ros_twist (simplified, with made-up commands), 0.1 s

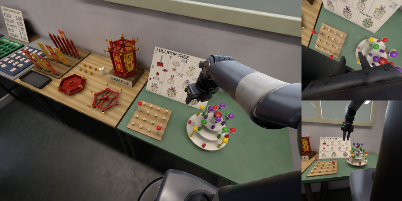R 425 174 272, 18 15 -97, 67 -74 1, 41. Base. Camera 8 185 757, 55 26 -80, 42 -91 0

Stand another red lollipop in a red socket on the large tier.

twist: {linear: {x: -0.010, y: 0.267, z: -0.049}, angular: {x: 0.02, y: -0.16, z: -0.85}}
gripper: {position: 0.041}
cmd_vel: {linear: {x: 0.000, y: 0.000}, angular: {z: 0.00}}
